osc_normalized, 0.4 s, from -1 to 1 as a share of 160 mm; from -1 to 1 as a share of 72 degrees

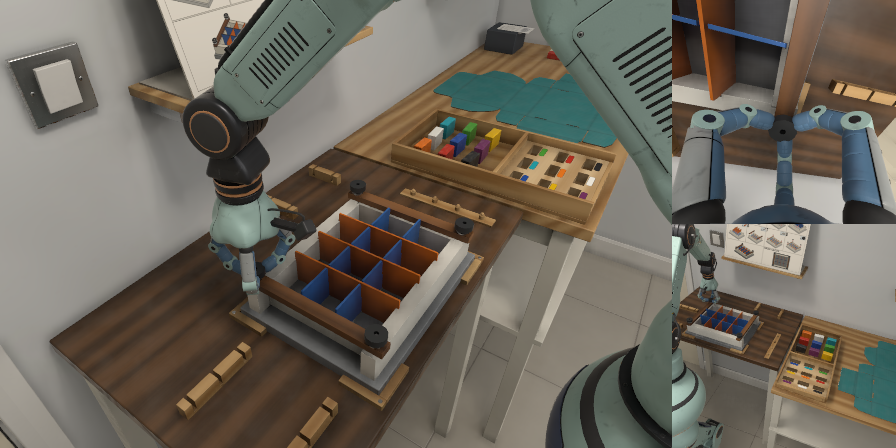R 498 104 80, 1 -1 -100, 32 95 -1, 21, tips 0 -20 131, 15 10 131, -15 10 131. Base. Camera 115 436 554, 46 -65 -61, -82 -57 -2

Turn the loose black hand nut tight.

[-0.002, 0.000, -0.001, 0.003, -0.005, -0.707, 0.91, 0.000, 0.000, 0.000, 0.000, 0.000, 0.000, 0.000, 0.000, 0.000, 0.000, 0.000, 0.000]
